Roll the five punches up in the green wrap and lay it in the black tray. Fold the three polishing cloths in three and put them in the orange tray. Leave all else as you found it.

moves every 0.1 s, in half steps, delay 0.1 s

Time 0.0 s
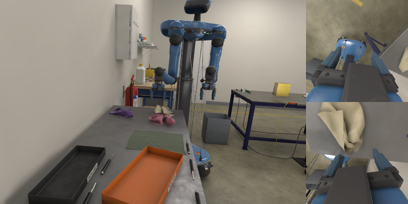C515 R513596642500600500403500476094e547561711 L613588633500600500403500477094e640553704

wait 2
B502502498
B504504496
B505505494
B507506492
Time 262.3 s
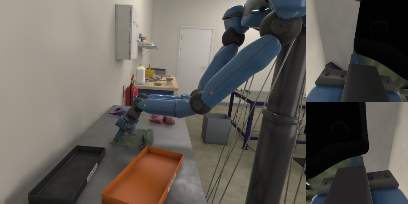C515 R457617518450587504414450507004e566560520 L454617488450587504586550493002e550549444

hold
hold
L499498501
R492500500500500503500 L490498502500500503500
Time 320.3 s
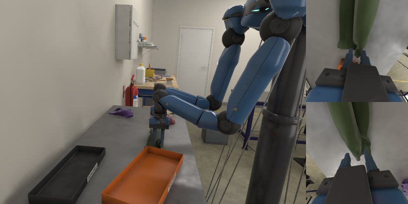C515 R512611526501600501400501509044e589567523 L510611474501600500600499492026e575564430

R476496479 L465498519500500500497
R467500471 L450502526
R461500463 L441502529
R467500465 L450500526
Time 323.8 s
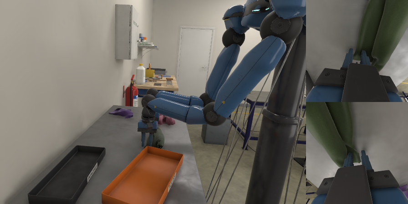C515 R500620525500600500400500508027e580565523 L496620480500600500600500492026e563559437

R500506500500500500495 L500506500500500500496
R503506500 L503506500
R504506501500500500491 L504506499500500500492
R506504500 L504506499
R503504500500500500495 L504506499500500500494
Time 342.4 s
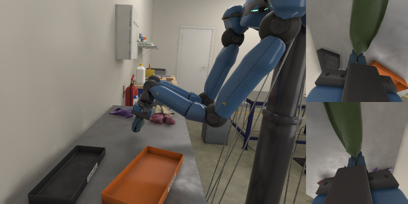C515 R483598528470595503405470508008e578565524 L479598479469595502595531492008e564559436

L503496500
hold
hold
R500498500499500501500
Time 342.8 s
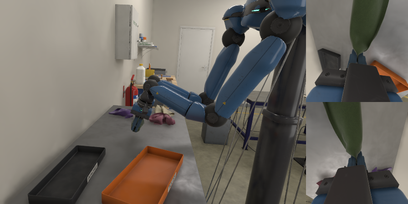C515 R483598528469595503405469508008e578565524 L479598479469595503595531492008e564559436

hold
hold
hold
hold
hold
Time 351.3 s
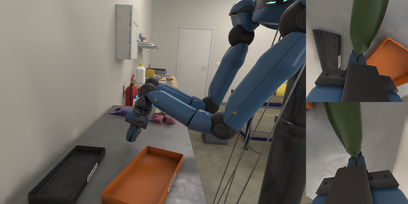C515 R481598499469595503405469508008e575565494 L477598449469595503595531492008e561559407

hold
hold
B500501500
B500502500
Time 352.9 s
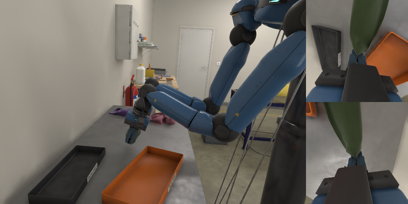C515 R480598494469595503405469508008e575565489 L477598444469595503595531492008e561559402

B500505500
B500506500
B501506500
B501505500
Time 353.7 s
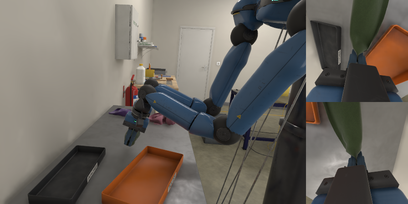C515 R480598489469595503405469508008e575565484 L476598439469595503595531492008e561559397

B500505500
B500504500
B500504500
B500504500
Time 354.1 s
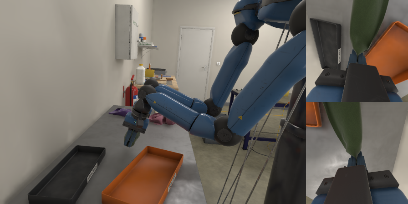C515 R480598487469595503405469508008e575565482 L476598437469595503595531492008e561559395

B500504500
B500503500
B500503500
B500503500
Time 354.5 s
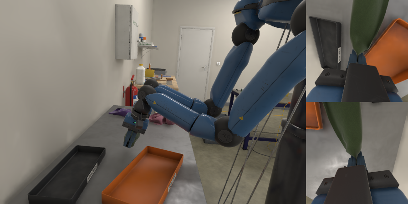C515 R479598486469595503405469508008e574565481 L476598436469595503595531492008e560559393

hold
B500502500
hold
hold
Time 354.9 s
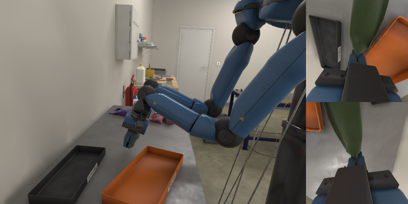C515 R479598485469595503405469508008e574565480 L476598435469595503595531492008e560559392

hold
hold
B500501500
B500502500
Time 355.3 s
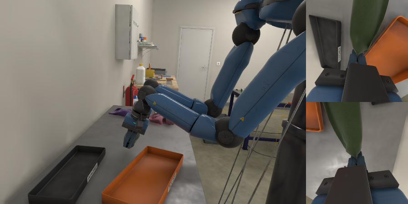C515 R479598484469595503405469508008e574565480 L476598435469595503595531492008e560559392

B500503500
B500503500
B500504500
B500504500
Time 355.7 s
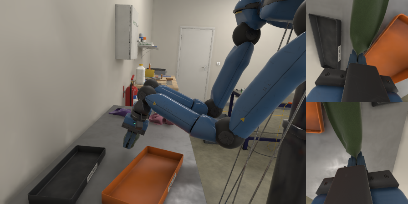C515 R479598483469595503405469508008e574565479 L476598434469595503595531492008e560559391

B500505500
B500505500
B501505500
B501505500
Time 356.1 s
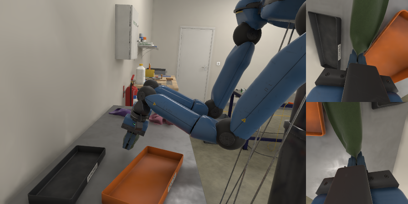C515 R479598481469595502405469508008e574565477 L476598432469595503595531492008e560559389

B500505500
B500504500
B500504500
B500503500
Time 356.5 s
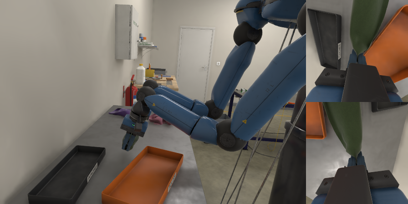C515 R479598479469595503405469508008e574565474 L475598429469595503595531492008e560559387

B500502500
B500502500
hold
hold
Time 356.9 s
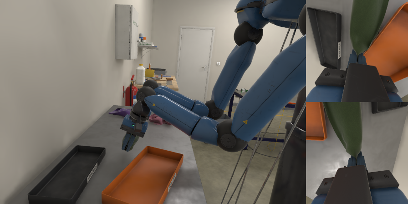C515 R479598478469595503405469508008e574565473 L475598428469595503595531492008e560559386

hold
hold
hold
R494496489500500503500 L494496489
R485496475 L485496475501500504500
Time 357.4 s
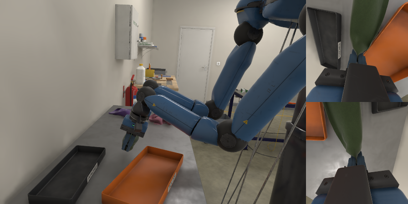C515 R479598478469595502405469508008e574565473 L475598428469595503595531492008e560559386

R474496458500500506500 L474496458502500507500
R461496443502500510500 L461496443500500508500
R449494432500500511500 L449494432500500511500
R443494426500500514500 L443494426502500513500
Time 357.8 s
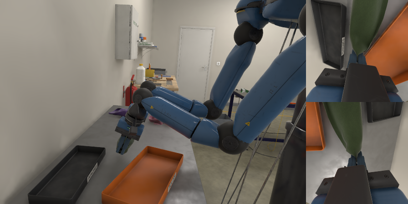C515 R473598470465594503407465508008e571564471 L469598420465594503593535492008e559560383

R438494426499500516500 L441496426502500516500
R436494431499500516500 L436494431502500516500
R438494440500500517500 L437494442502500516500
R440494453500500517500 L440494453500500517500
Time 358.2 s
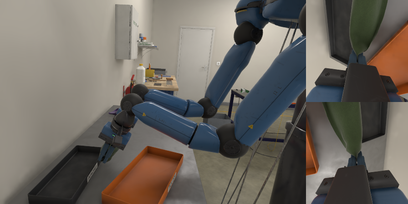C515 R458597452455589504411455508008e560559464 L454597403455589504589545492008e555559376

R437496464500500517500 L439496466500500517500
R433498474500500520500 L433498474502500518500
R429504482502500521500 L429504482502500521500
R428506486502500521500 L428506486503498523500
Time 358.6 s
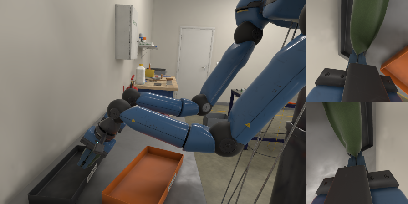C515 R443598445444583505418444507008e552554461 L439598395444583505583556493008e549556375

R436508489502500521500 L436508489502498521500
R446512493500500520500 L449510493502500518500
R462514497499500516500 L463514498500502514500
R473516499500500511500 L473516499500500511500
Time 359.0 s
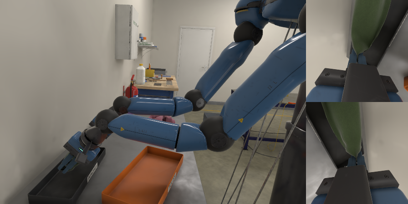C515 R430600442434575506425434506008e547550459 L427600393435575505575566494008e544553375

R480520500502500510500 L480520500502500510500
R483522500500500508500 L484522502502500510500
R487522502499500507500 L489522500
R492522500 L494522500501500504500
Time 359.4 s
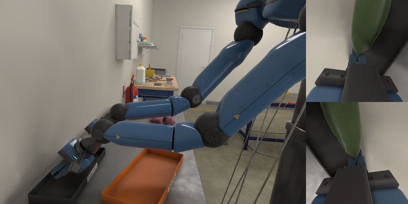C515 R425605442430571506429429506008e542546458 L421605393429570506570571494008e540551375

R497520500500500503500 L497520500
R503520500 L503520500
R506518500 L506518500
R508516500 L507518501
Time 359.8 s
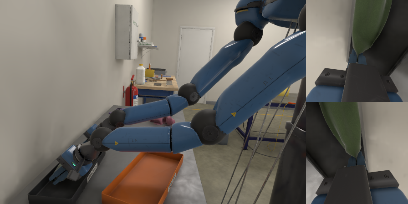C515 R424611442428569506431428506008e539543457 L420611393428569506569572494008e538549375

R507514498 L507512501
R508514500 L508512500
R508510500 L511510500
R511506500 L513508498
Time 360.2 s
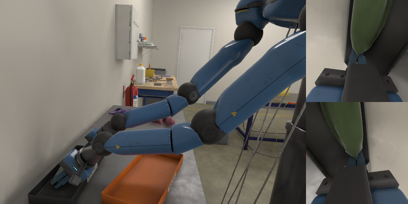C515 R425614442428569506431428506008e539543457 L421614393428569506569572494008e538549375

R513504498 L513504498
R511502500 L510502498
R506498500
hold
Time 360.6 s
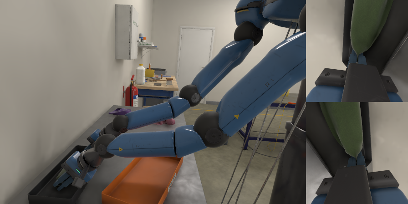C515 R427615442428569506431428506008e542546457 L424616393428569506569572495008e541551375

hold
R496498501501500499516 L496496499499500499516
R492494503 L493492499
R493494502 L493492499
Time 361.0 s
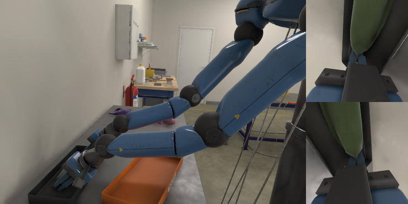C515 R427616442428570506431428506008e541545457 L423615392428570506569572494008e540551375

R496494501
R499496501 L497496500
R499496501 L499496499
R503492503 L503490497
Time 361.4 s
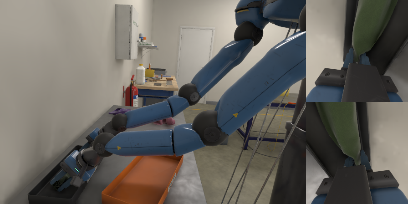C515 R426615443429570506431428506024e540544457 L422614392429570506569572494024e539550375

R509486503500500497500 L508486497500500497500
R514480503500498494500 L514480497499500496500
R518476501500498494500 L518476495500500494500
R518472501500500494500 L518472498500500494500
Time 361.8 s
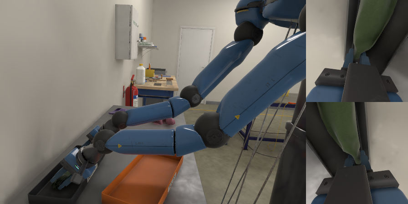C515 R427612443430571506429430505024e543547458 L424612392430571505571570494024e542551374

R518470498498500493500 L518468498498500493500
R518464498498500493500 L518466498500500492500
R521464498500500492500 L518464498500500492500
R523464497500500489500 L524466498498500490500
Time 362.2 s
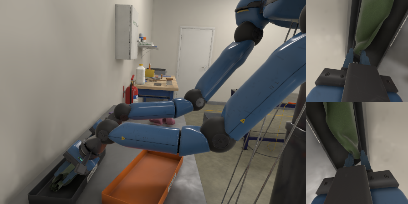C515 R432605443434575505426433506024e547551459 L428605391434575505574567494024e545554374

R528468499500500489503 L528466499498500487503
R541470503498500487500 L541468503500500486500
R557472507500500483500 L557472510500500483500
R574472513498502479500 L575474520498500479500
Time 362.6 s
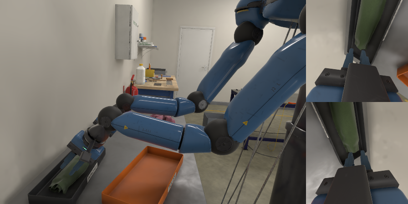C515 R438598443440580505420440506024e551553460 L434598391440580505580560493024e548556373

R588474518498500476500 L585474527498500476500
R591478521498500476500 L588478529498500476500
R584480522500500477500 L583480527497500477500
R564486517500500483500 L564486523498500482500
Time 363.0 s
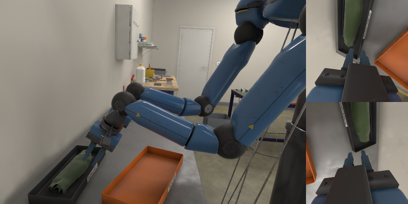C515 R456592446454589504411454507027e559558462 L452592396454589504589546492025e554559375

R543492513500500489500 L543492516500500489500
R521498507498502493500 L521498507500500494500
hold
R500500500501500499500 L500500500
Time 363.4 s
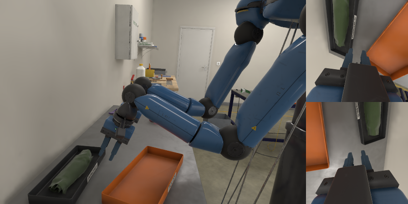C515 R467590449462593503408462507027e563560464 L463590399462593503592538492027e557560376

hold
hold
B500495500
B500485499
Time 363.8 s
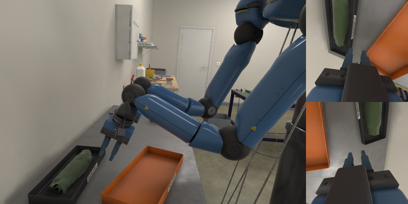C515 R467590449463593503407463507027e563560464 L462590399463593503592537492027e557560376

B500474499
B501464498
B501456498
B501449498
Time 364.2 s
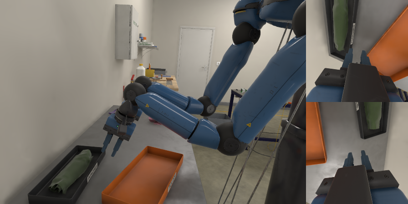C515 R467590462463593504408463507027e563560479 L463590412463593504592538491027e558560391

B501444498
B501443497
B501442497
B501443497
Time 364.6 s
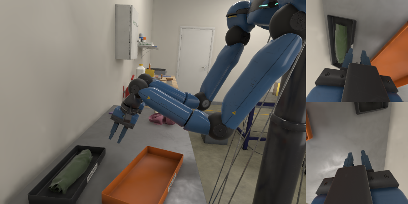C515 R469590488463593504408463508027e565560505 L464590439463593503592537491027e558560417

B500446498
B500452498
B501459498
B501468498
